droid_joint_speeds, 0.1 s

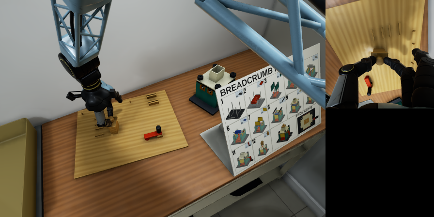R joints -32 54 -10 86 9 39 47, 758 330 93, 5 -2 -100, 89 -45 5, 17, tips 0 -21 175, 30 95 176, 0 20 177, -30 95 176. Torso joints 628. Base. Camera 220 311 653, 62 -25 -74, -45 -89 -8

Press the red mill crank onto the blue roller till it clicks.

[0.00, -0.01, 0.00, 0.01, 0.00, -0.01, 0.00, 0.88, 0.000, 0.000, 0.000, 0.000, 0.000, 0.000, 0.000, 0.000, 0.000, 0.000, 0.000, 0.000, 0.000, 0.000, 0.000, 0.00]
